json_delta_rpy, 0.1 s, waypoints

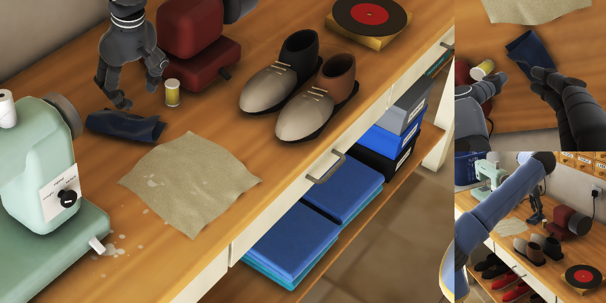R 819 205 81, 10 -3 -99, 26 97 -1, 40, tips 0 -52 177, 15 10 178, -15 11 178. Camera -1 990 1028, 42 -58 -70, -78 -62 3

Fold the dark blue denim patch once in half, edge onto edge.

{"arm": {"position": {"x": 2.4, "y": 0.4, "z": -4.7}, "rotation": {"roll": 0.5, "pitch": 1.1, "yaw": -9.0}, "thumb": {"thumb_x": 0.0, "thumb_y": -0.3, "thumb_z": 0.0}, "index": {"index_x": 0.0, "index_y": 0.2, "index_z": 0.4}, "middle": {"middle_x": 0.0, "middle_y": 0.2, "middle_z": 0.3}}}
